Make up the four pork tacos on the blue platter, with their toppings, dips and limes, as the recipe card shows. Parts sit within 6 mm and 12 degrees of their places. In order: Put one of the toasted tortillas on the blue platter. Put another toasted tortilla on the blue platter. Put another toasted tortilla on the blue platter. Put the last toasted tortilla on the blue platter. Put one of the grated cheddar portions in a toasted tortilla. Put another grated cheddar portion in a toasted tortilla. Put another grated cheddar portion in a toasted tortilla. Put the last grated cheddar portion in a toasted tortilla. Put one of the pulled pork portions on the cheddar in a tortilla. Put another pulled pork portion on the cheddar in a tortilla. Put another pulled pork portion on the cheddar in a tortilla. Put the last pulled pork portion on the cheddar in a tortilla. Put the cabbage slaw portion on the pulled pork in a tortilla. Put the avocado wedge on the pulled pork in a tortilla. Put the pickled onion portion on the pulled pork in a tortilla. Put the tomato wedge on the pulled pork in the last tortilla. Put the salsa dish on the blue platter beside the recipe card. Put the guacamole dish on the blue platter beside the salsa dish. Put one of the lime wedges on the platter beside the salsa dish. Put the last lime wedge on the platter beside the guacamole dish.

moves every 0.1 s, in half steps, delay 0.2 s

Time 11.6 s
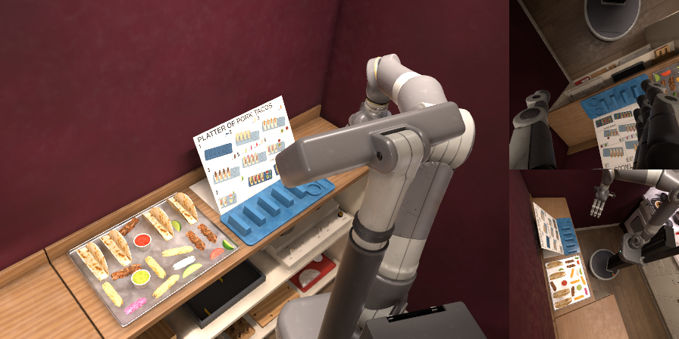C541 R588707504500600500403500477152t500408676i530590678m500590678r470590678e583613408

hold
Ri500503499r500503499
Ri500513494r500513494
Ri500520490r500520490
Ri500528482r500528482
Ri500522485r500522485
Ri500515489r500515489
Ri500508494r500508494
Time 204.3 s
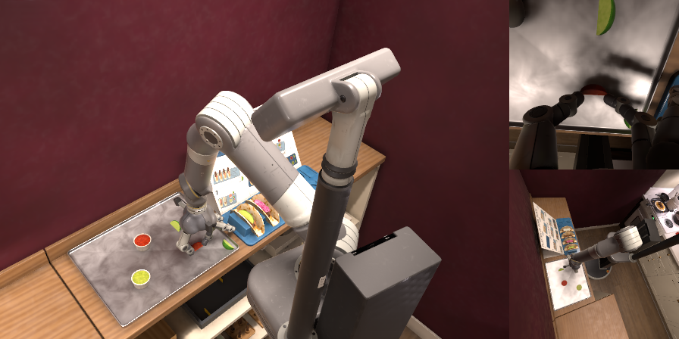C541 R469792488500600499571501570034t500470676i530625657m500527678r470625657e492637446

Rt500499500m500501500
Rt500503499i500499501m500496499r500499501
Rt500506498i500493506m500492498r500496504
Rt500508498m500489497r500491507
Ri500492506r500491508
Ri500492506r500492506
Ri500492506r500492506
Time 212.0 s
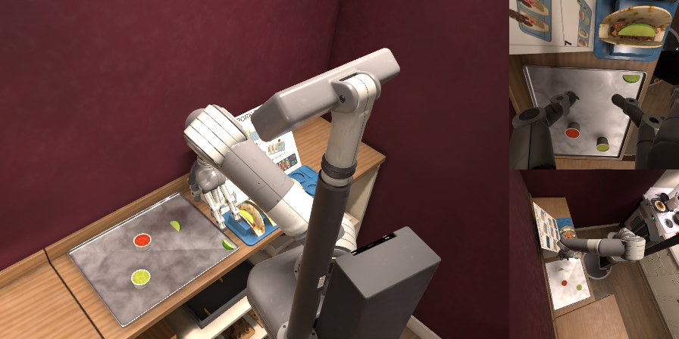C541 R471769511496600497568500427064t500456676i530624657m500542678r470625657e487639437

R384504448503500497500
R384510448
R387518448501498498500
R400532454501500498500
R420544465503500500500
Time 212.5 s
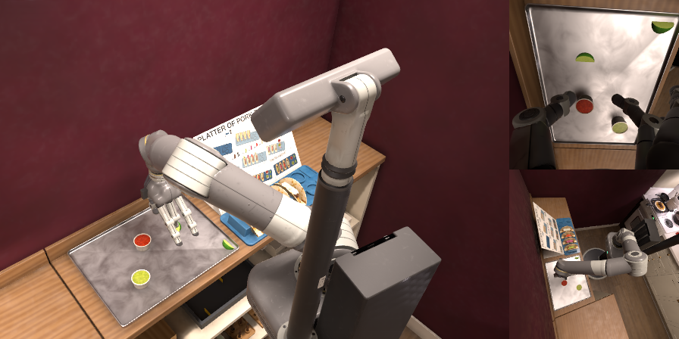C541 R442770498499600498568500426064t500456676i530624657m500542678r470625657e477649422

R454546480
R485540493
R502522501
R503506503
hold
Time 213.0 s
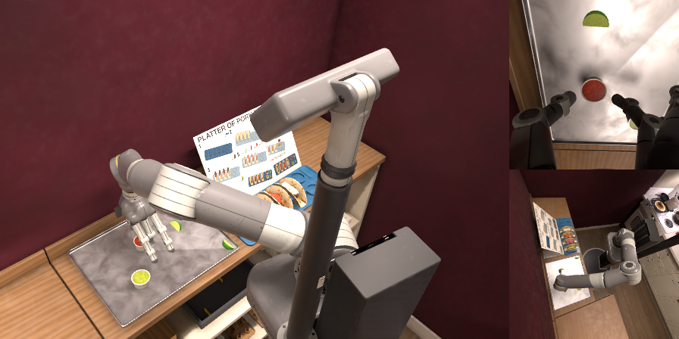C541 R424781489501600500568499426064t500456676i530624657m500542678r470625657e470661418

hold
hold
hold
R501510498
R501522498
R500530500
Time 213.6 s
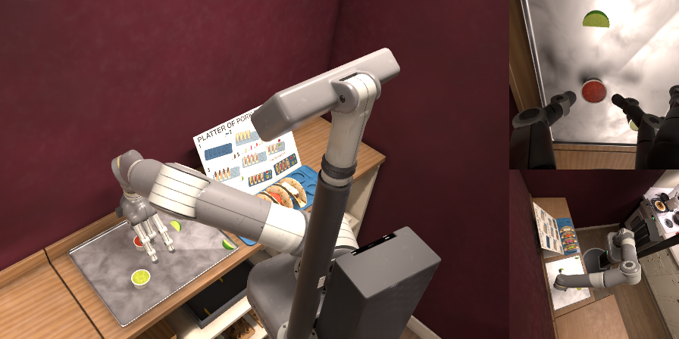C541 R424781489500600500568500427064t500456676i530624657m500542678r470625657e470661418

R500530500
R502524501
R502516501
R500508500
hold
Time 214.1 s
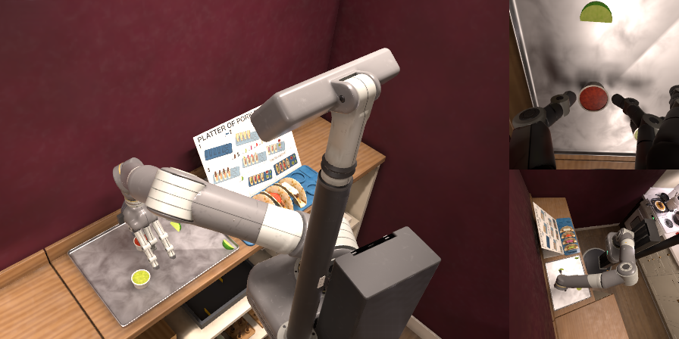C541 R425789489500600500568500427064t500456676i530624657m500542678r470625657e468665419

hold
Rt500504500m500496500
Rt500505500m500495500
hold
Rt500505500m500495500
Rt500505500m500495500
Rt500505500
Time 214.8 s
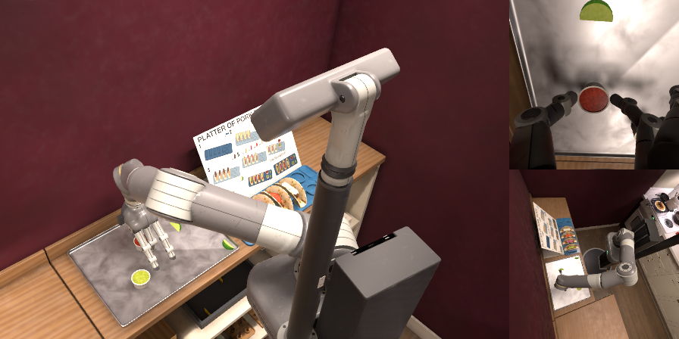C541 R424789489500600500568500427056t500459676i530624657m500539678r470625657e467666419

Rt500501500m500499500
Rt500503499i500499501m500495499r500498502
Rt500505499i500497503m500490498r500494505
Rt500507498i500494505m500488497r500493506
Ri500492506r500493506
Rt500508498i500492506m500488497r500492506
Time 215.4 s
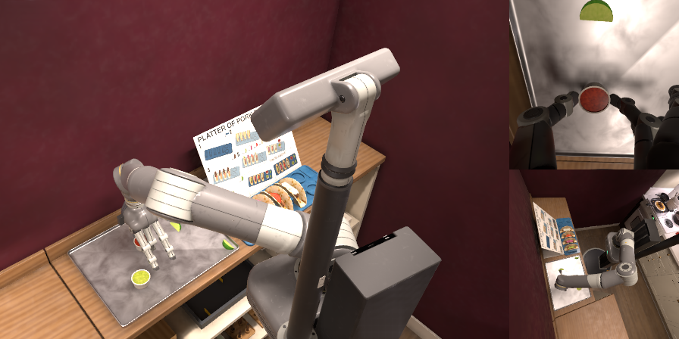C541 R424789489500600500568500427050t500462676i530624657m500536678r470623658e467666419

Ri500492506m500488498r500492506
Ri500492505r500492506
Rt500508499i500492505r500492505
Ri500492505r500493505
R502490501t500507499i500494504m500489498r500496502
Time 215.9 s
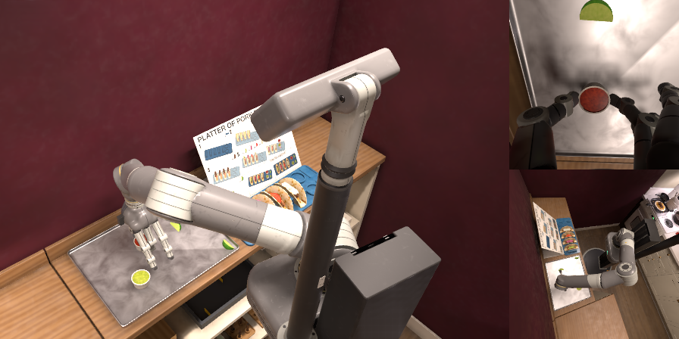C541 R424790489500600500568500427049t500463675i530612666m500535678r470612667e467666419

R502474501i500494504m500490498r500496502
R500450500t500506499i500494504r500501499
R503432500i500493504
R510428503i500493504m500490498
R525436508i500494503
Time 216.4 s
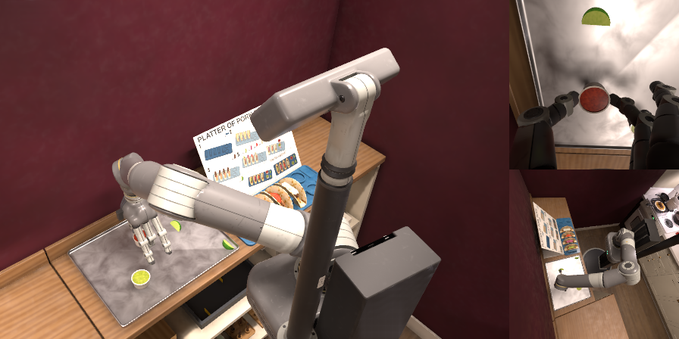C541 R424782489500600500568500427049t500463676i530601673m500535678r470601675e469662418

R559456520m500491498
R593476532
R613490539
R620498540
R622500538
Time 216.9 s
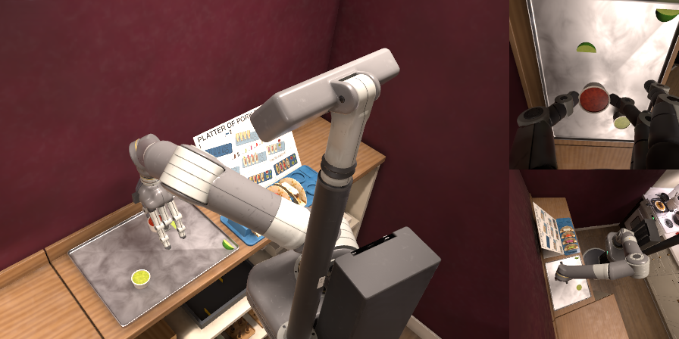C541 R437770493500600500568500427049t500463676i530595676m500535678r470603673e477650418

R622500541
R621500545
R620498550
R613498558
R610500565
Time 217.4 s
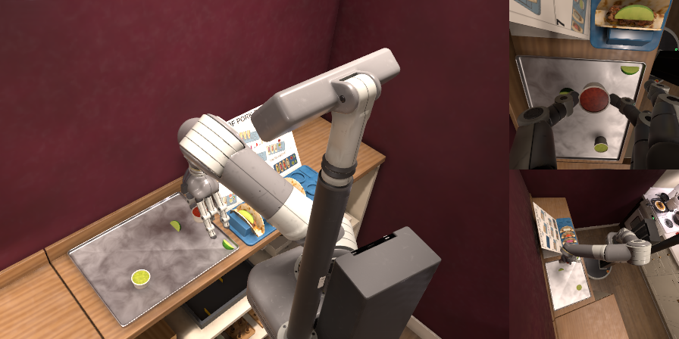C541 R473770506499600500568500427049t500463676i530595676m500535678r470603673e486640429

R605500574
R601500579
R597498583501500498500
R595498586
R595498586
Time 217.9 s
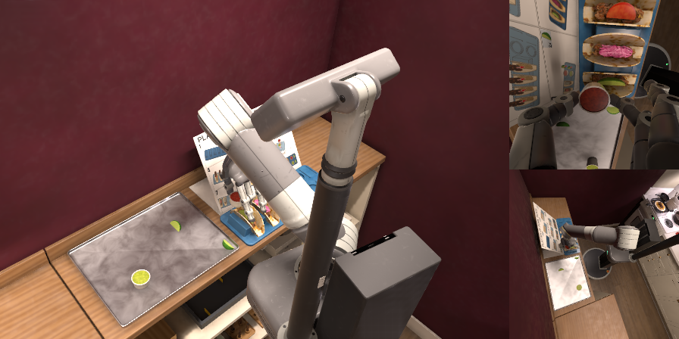C541 R500770524500600499568500427049t500463676i530595676m500535678r470603673e493637448

R595500586
R595500586
R595498586
R593498585
R593500588
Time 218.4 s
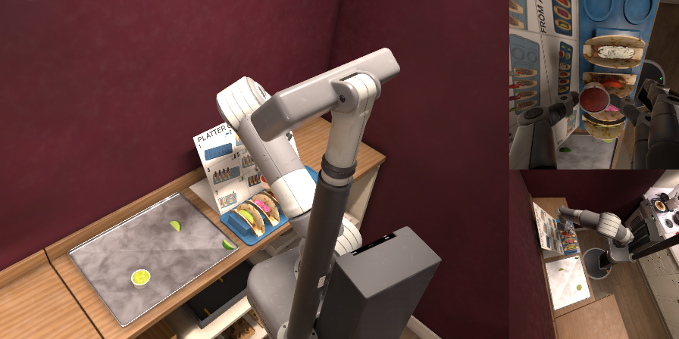C541 R526770548500600500568500427049t500463676i530595676m500535678r470603673e501643472

R592502587
R589508581
R570522563
R548534542
R522540521
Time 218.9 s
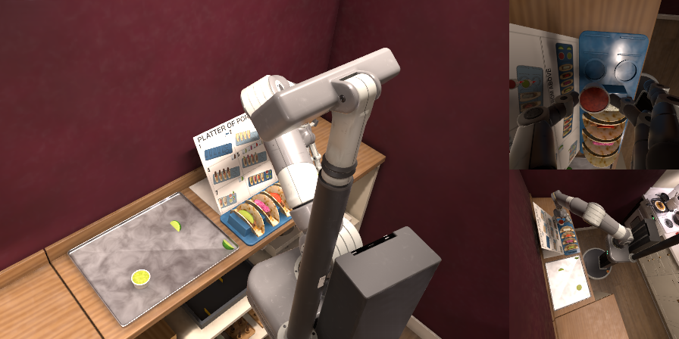C541 R552770571500600499568499427049t500463676i530595676m500535678r470603673e514654493

R505536507
R496522499
hold
hold
hold
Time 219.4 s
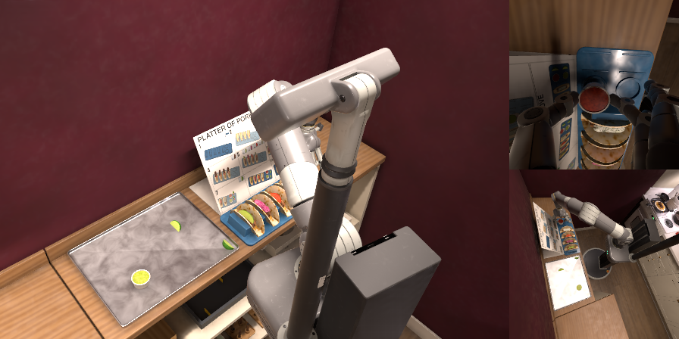C541 R558780577500600500568500427049t500463676i530595676m500535678r470603673e519662501

hold
R498512499
R498524499
R498530499
R500528500
R501522498
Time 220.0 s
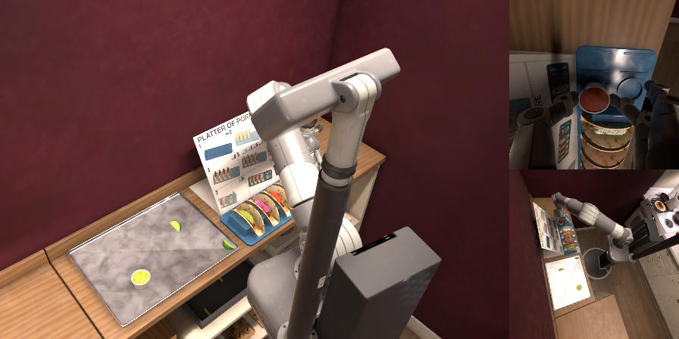C541 R558782577500600500568500427049t500463676i530595676m500535678r470603673e519663501

R501514498
R500508500
hold
hold
Rt500504499m500493498r500504498
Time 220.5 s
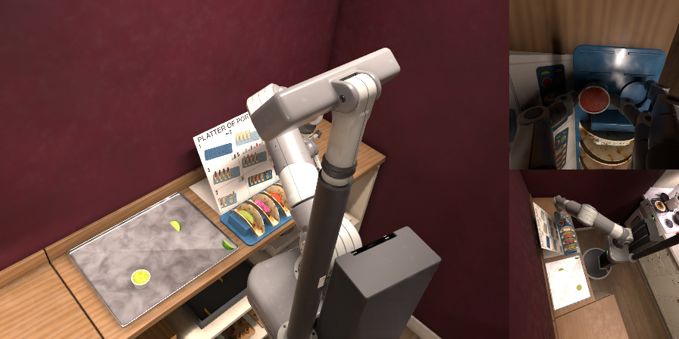C541 R558787577500600500568500427049t500463676i530595676m500535678r470603673e519666503

Rt500501500m500498500r500501499
Rt500499500m500501500r500500499
Rt500498500m500502500r500499501
Rt500497500m500503500
Rt500496500m500504500r500501500
Ri500504498
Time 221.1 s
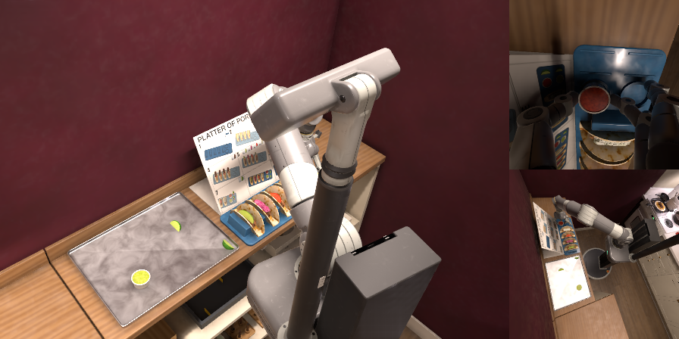C541 R558787577500600500568500427052t500461676i530595676m500537678r470603673e519666503

Ri500516491r500511493
R500498500i500520489r500513491
R500486500i500520488r500510493
R500470497i500515489r500512491
R492450491i500510492r500509492
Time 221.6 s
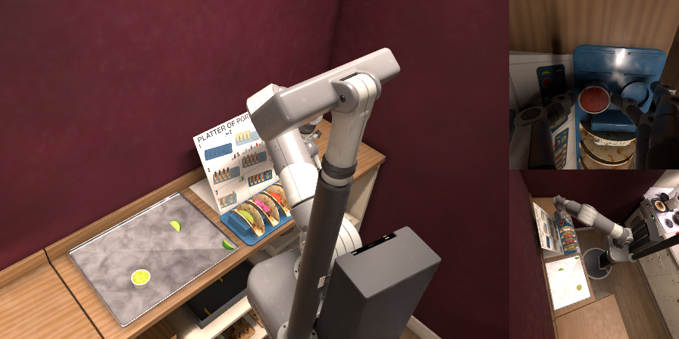C541 R558787577500600500568500427059t500458676i530607670m500540678r470611668e519666503

R478436479r500505495
R452444455r500505496
R428462430i500503497r500503497
R414478419r500503497
R411490416r500505496
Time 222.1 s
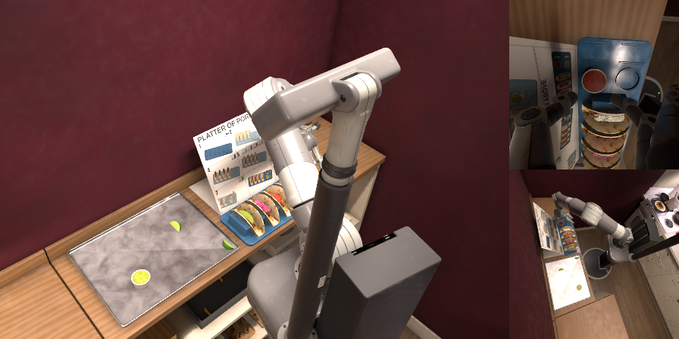C541 R552775572500600501568501427060t500458676i530623659m500540678r470619662e515655495

R412498414i500504497r500505496
R411500413r500508493
R408500413i500503497r500504496
R410500415
R412500415
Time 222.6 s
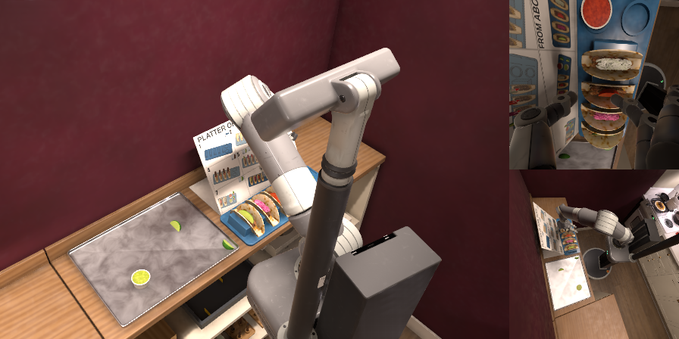C541 R529772549500600501568501427060t500458676i530624658m500540678r470623659e502643473

R411500413
R411500413
R411500416
R411500416
R412500414
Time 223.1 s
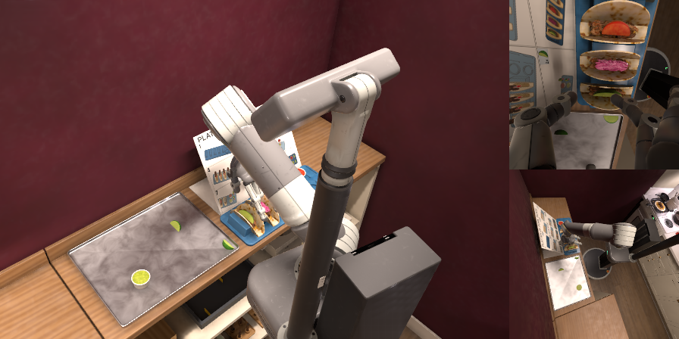C541 R504771525500600501568501427060t500458676i530625657m500540678r470624657e494637450

R412500414
R411500416
R411500416
R411500413
R411500413
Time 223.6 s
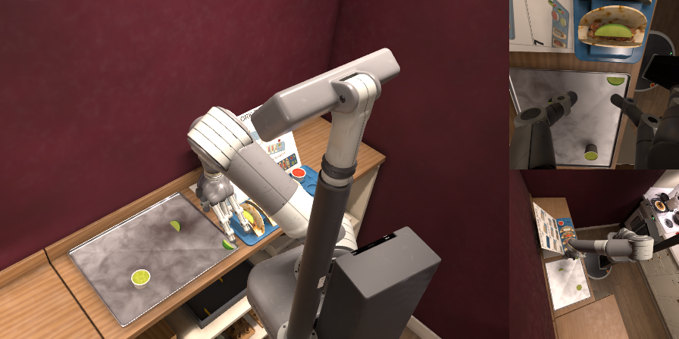C541 R479771501500600501568500427060t500458676i530625657m500540678r470624657e489636428

R411500416
R411502416
R412504414
R412510414499498502500
R414514416
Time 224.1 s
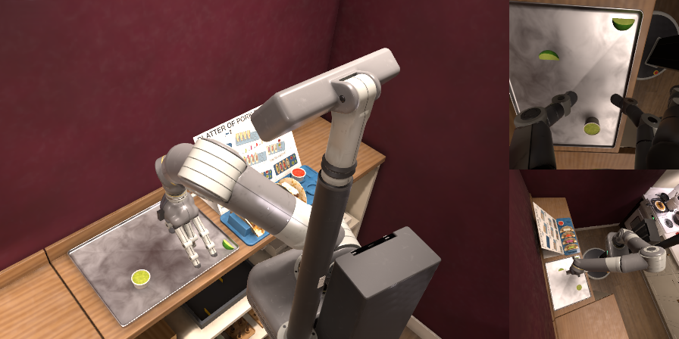C541 R455771477501600501568500426060t500458676i530625657m500540678r470624657e487640408

R423524426
R436532439
R458536460
R480532481
R495518496
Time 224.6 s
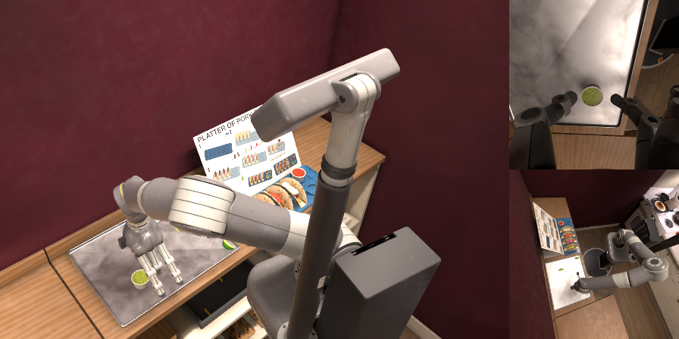C541 R433777456501600500568500427060t500458676i530625657m500540678r470624657e483649394

R499506502
hold
hold
hold
hold
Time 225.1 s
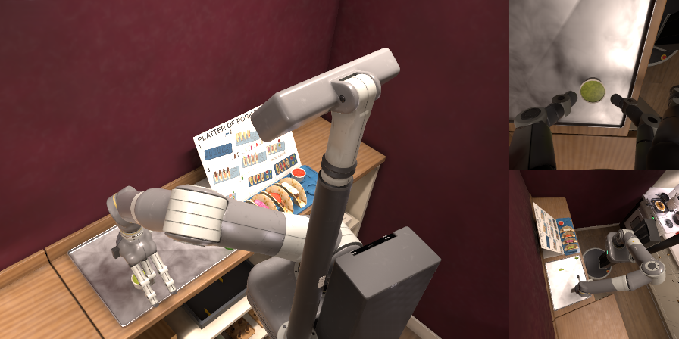C541 R430781453500600500568500427060t500458676i530625657m500540678r470624657e481652394

R500510503t500498500m500502500
R499520504500502500500
R499528502t500498500
R500530500
R502526501
R500516500
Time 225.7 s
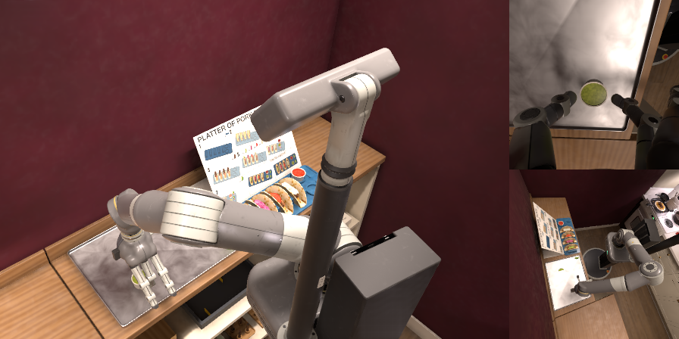C541 R430785454500600500568500426062t500456676i530625657m500542678r470624657e479655394

R500508500
hold
hold
Rt500504500m500496500
Rt500505500m500495500
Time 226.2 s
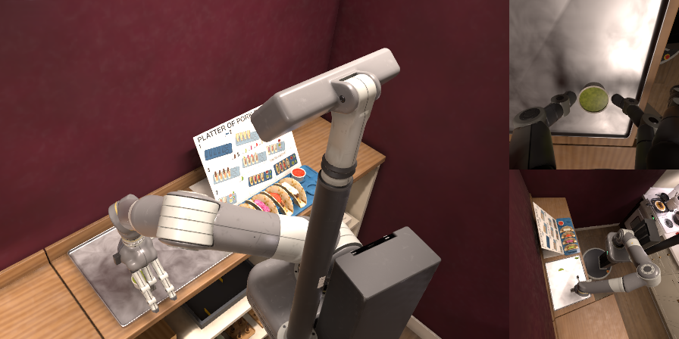C541 R430789454500600500568500426063t500456676i530625657m500542678r470624657e477657395

hold
Rt500505500m500495500
Rt500505500m500495500
Rt500505500m500495500
Rt500501500m500499500
Rt500503499i500498502m500494498r500498502
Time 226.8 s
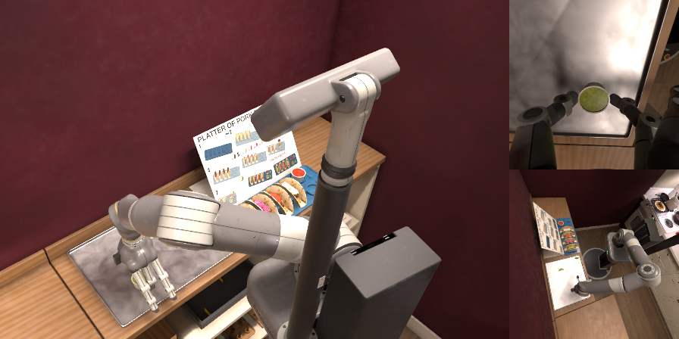C541 R430789454500600500568500426053t500461676i530625657m500537678r470624657e477657395

Rt500506498i500493506m500489497r500493506
Rt500508498m500487497
Ri500492506r500492506
Ri500492506r500492506
Rt500508499i500492506r500492506
Ri500492505r500492505
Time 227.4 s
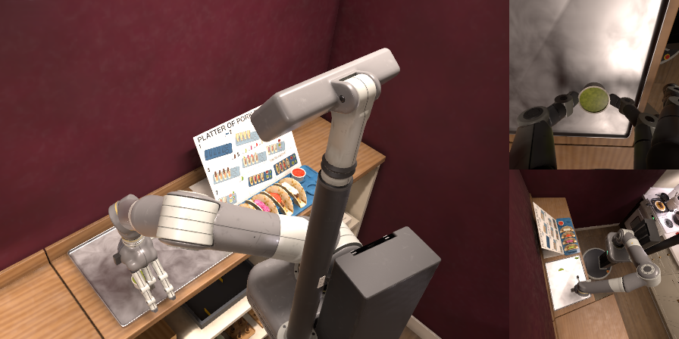C541 R430789454500600500568500426049t500462676i530617663m500534678r470617663e477657395

Ri500492505r500492505
R502498501i500492505r500492505
R502490501t500507499i500492505m500489498r500492505
R500476500i500492505m500490498r500492505
R501456498t500506499i500493504r500493503
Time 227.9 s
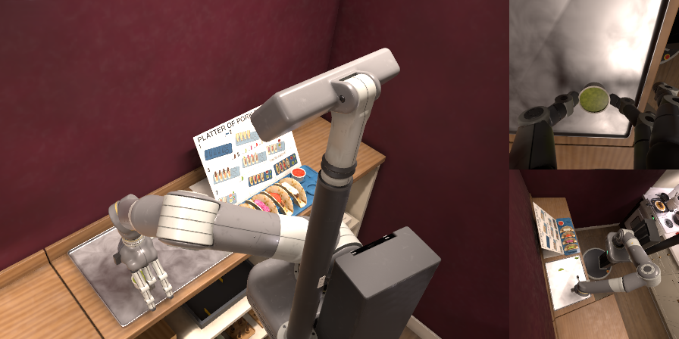C541 R430789454500600500568500426049t500463676i530605671m500535678r470605671e477657395

R504438501
R521428512i500498501m500490498r500497501
R542432527i500499500r500498501
R572452544m500491498r500498501
R593474557i500499500
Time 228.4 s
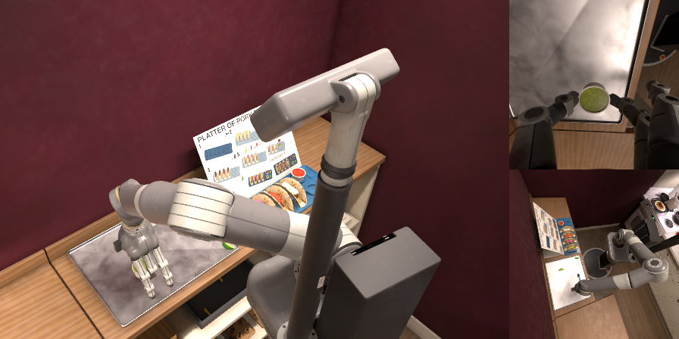C541 R433774456499600500568501427049t500463676i530598676m500535678r470596675e483649394

R604490563498498499500i500498501
R605498564498496499500
R605500561501494498500
R605500561501492498500
R607500562501488498500
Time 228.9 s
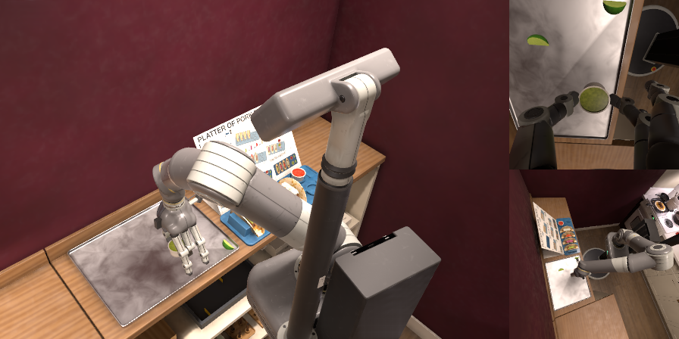C541 R456769470499600499569500428049t500463676i530596676m500535678r470595676e492636404

R606500567501486498500
R603500567500486497500
R600498567500486497500
R598498573500486500500
R597500575500484500500
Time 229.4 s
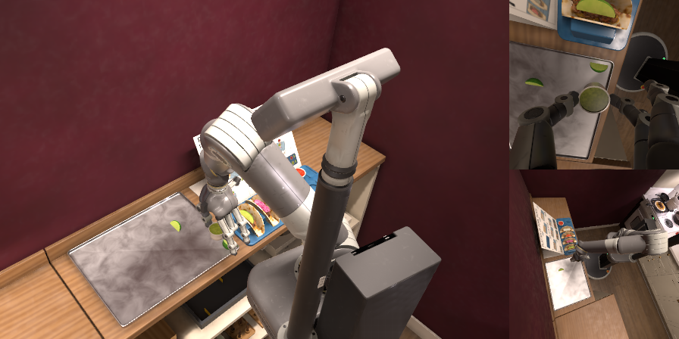C541 R488770489500600500578500437049t500463676i530595677m500535678r470595676e499628422

R594500578501484498500
R591500581501486498500
R593500579501486498500
R594498581501484498500
R593498579500486500500
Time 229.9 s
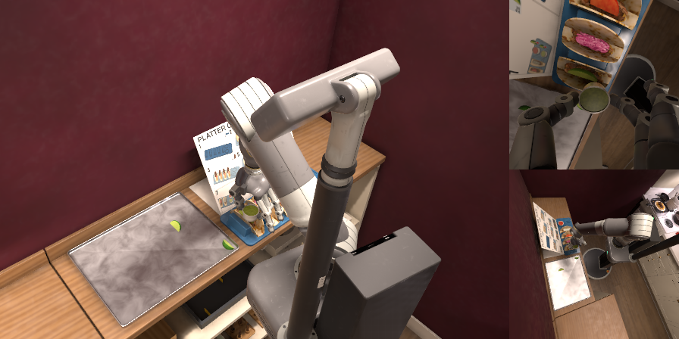C541 R511770508500600499586500448049t500463676i530595677m500535678r470595676e504627443

R593500579500488500500
R593500579503490500500
R593500579503492500500
R593498579
R593500579501498498500
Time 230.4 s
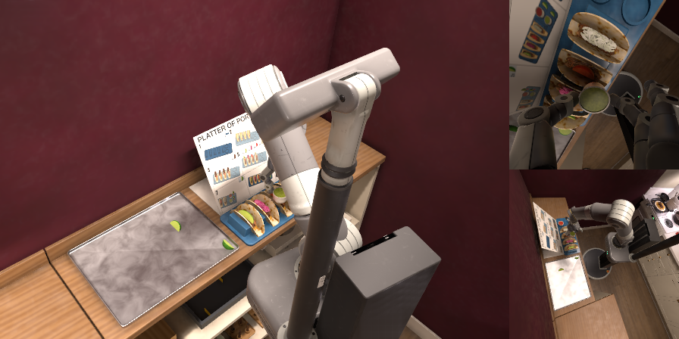C541 R540770533500600500592500461049t500463676i530595677m500535678r470595676e512631465

R593504579
R590512577
R580524569502500501500
R567536558
R540538536
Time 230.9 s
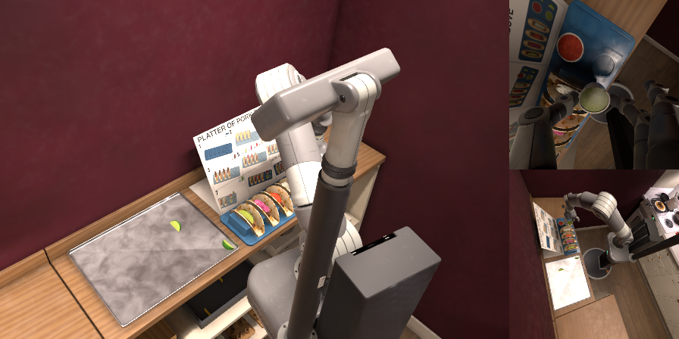C541 R562771553500600499593500462049t500463676i530595677m500535678r470595676e522641486

R516532516
R503518503
hold
hold
hold
